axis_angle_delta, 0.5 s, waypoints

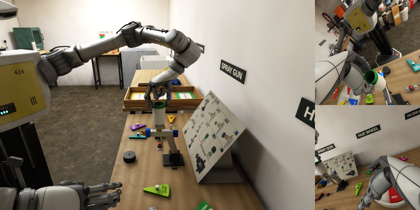R 616 -61 199, -8 84 -53, 97 18 13, 104, tips 9 -10 133, 25 112 135, 7 113 135, -11 113 131. L 604 306 305, 0 -1 -100, 73 69 -1, 45, tips 13 -19 134, 26 -81 135, 6 -80 135, -12 -47 60. Base. Camera 938 -295 596, -45 80 -40, 87 49 -1

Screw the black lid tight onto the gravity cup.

right position: 0.0 -0.1 0.0; rotation: -0.93 -0.36 -0.13 0.1; thumb: 0.0 0.0 0.0; index: 0.0 0.0 0.0; middle: 0.0 0.0 0.0; ring: 0.0 0.0 0.0
left position: -4.8 -0.2 2.5; rotation: 0.01 0.01 1.00 15.9; gripper: 6.5; thumb: -0.1 1.1 0.0; index: -0.1 -1.3 0.0; middle: 0.0 -1.3 0.0; ring: 0.1 0.4 1.1
